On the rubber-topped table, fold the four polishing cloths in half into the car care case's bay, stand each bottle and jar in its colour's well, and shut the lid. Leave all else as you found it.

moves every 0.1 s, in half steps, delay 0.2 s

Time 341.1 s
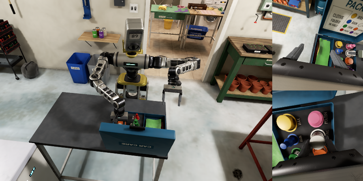C540 R481743431500599486400500501047e433686493 L563690438494579439400500510090e616661523

R500514500
R500512500
R500510500
R500510500
R500510500
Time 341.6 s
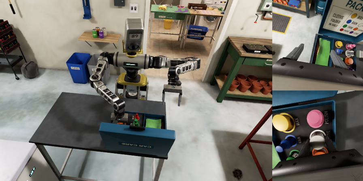C540 R481746431500599486400500501047e433687493 L564690438494579439400500510090e616661523

R499510501
R499508501
R500504500
R500502500
hold
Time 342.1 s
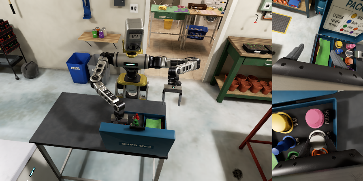C540 R481749431500599486400500501047e433689493 L563690438494579439400500510090e616661523

hold
R500502500500502500512
hold
hold
hold
R500494500
